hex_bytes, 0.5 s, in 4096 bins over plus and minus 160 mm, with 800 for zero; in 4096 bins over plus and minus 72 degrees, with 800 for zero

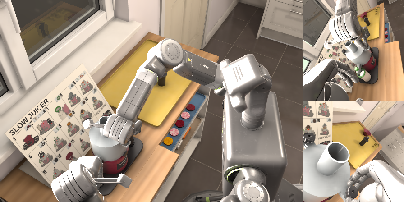R -87 935 676, -1 100 0, 18 0 98, 19, tips 13 29 124, 24 62 125, 6 63 125, -10 43 56, -22 42 51. L -146 804 429, 0 100 1, 7 0 -100, 32, tips 15 -23 124, 24 -70 125, 6 -70 125, -10 -40 66, -22 -39 59. Base. Camera 1957, 0 74 68, 100 0 0

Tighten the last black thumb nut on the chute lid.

7F67FA7FD7FF7FEA42F6080C8127F180080080080080080080080080080080080080880A7FD800800800AA9800800800800800800800800800800800800800800800800800800
